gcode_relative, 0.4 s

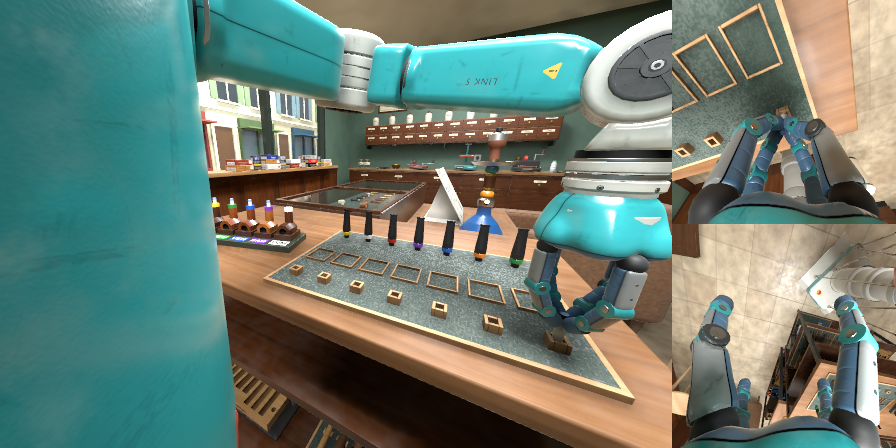R 342 -299 1128, 0 0 -100, 0 100 0, 126, tips 0 -73 123, 72 0 123, 0 72 123, -72 0 123. L 431 122 909, 0 0 -100, 80 -60 0, 4, tips 0 8 124, 8 0 123, 0 -10 125, -9 0 124. Base. Head 58 16. Camera 126 80 1065, 50 82 -28, 85 -53 0

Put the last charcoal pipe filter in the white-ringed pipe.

T2 G91 G1 X-12.0 Y47.8 Z38.7 A0.0 B0.0 C1.5 S0.0
